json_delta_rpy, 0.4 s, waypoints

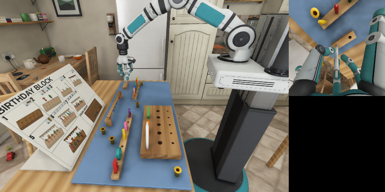R 718 -60 97, 0 0 -100, 98 21 0, 23, tips 0 -20 147, 112 -36 130, 11 16 147, -11 15 147, -111 -36 131. Base. Camera 311 825 473, 25 -83 -51, -96 -27 -2

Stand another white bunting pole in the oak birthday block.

{"arm": {"grip": 0.08, "thumb": {"thumb_x": 0.0, "thumb_y": 5.3, "thumb_z": 0.0}, "index": {"index_x": 1.3, "index_y": -0.5, "index_z": -1.0}, "middle": {"middle_x": -2.5, "middle_y": -3.5, "middle_z": 0.0}, "ring": {"ring_x": 2.5, "ring_y": -3.5, "ring_z": 0.0}, "little": {"little_x": -2.0, "little_y": -1.0, "little_z": -2.0}}}
